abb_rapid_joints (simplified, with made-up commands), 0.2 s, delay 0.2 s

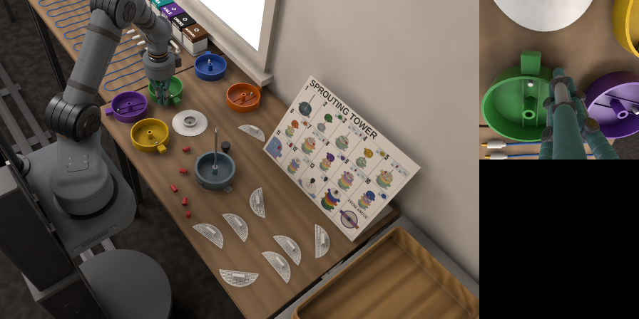R joints -67 40 43 102 -11 41 57, 461 323 30, 0 0 -100, -64 -77 0, 6. Torso joints 713. Base. Camera -21 -618 1092, 41 44 -80, 79 -61 8
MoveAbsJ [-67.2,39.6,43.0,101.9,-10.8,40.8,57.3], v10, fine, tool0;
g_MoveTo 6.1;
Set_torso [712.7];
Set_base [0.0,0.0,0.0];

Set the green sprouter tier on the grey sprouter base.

MoveAbsJ [-65.4,39.5,34.1,104.6,-12.7,48.0,53.5], v200, fine, tool0;
g_MoveTo 0.0;
